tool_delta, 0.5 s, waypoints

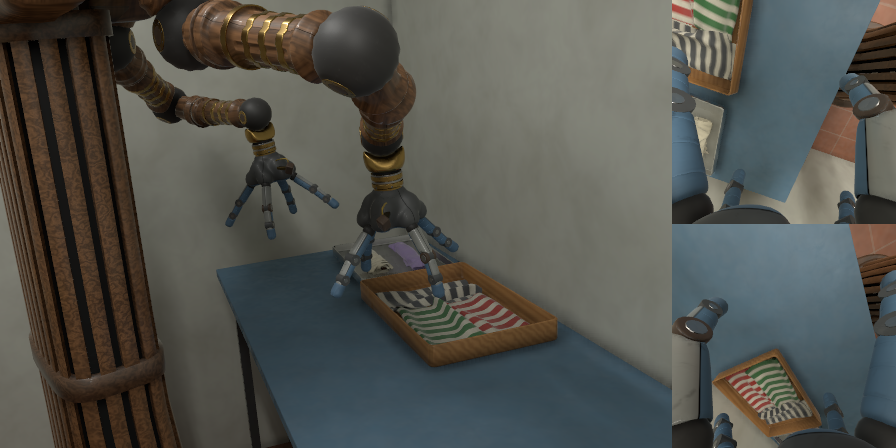R 87 457 1268, 7 100 2, -56 2 83, 195, tips 0 -110 179, 146 0 157, 0 110 179, -144 0 159. L -176 448 1739, 14 99 0, -19 3 -98, 195, tips 0 110 179, 146 0 157, 0 -110 179, -146 0 157. Base. Camera 725, -2 26 97, 100 8 0

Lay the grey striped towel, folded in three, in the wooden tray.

done
